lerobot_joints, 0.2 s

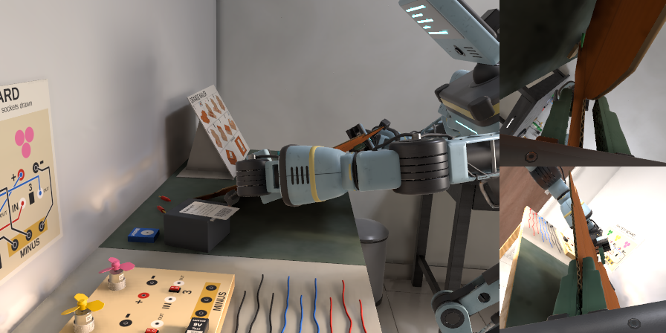R joints 49 56 -28 129 142 -26 46, 435 -116 938, 27 95 15, 51 -27 82, 3. L joints 121 32 -101 48 -6 80 17, 648 144 911, -14 -96 -24, 39 -28 87, 24. Torso joints 303. Base. Camera 575 1238 1232, 12 -96 -26, -99 -13 1
{"right_j1.pos": 48.6, "right_j2.pos": 56.4, "right_j3.pos": -27.9, "right_j4.pos": 128.8, "right_j5.pos": 142.2, "right_j6.pos": -26.1, "right_j7.pos": 45.6, "right_grip.pos": 2, "left_j1.pos": 120.9, "left_j2.pos": 31.5, "left_j3.pos": -101.0, "left_j4.pos": 48.4, "left_j5.pos": -6.1, "left_j6.pos": 79.8, "left_j7.pos": 16.8, "left_grip.pos": 22, "t1.pos": 303.4, "forward.pos": 0.0, "left.pos": 0.0, "turn_left.pos": 0.0}

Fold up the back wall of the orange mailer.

{"right_j1.pos": 48.6, "right_j2.pos": 56.4, "right_j3.pos": -27.9, "right_j4.pos": 128.9, "right_j5.pos": 142.2, "right_j6.pos": -26.0, "right_j7.pos": 45.7, "right_grip.pos": 0, "left_j1.pos": 120.4, "left_j2.pos": 30.7, "left_j3.pos": -100.8, "left_j4.pos": 48.4, "left_j5.pos": -6.3, "left_j6.pos": 78.8, "left_j7.pos": 16.7, "left_grip.pos": 0, "t1.pos": 303.4, "forward.pos": 0.1, "left.pos": -0.1, "turn_left.pos": 0.0}
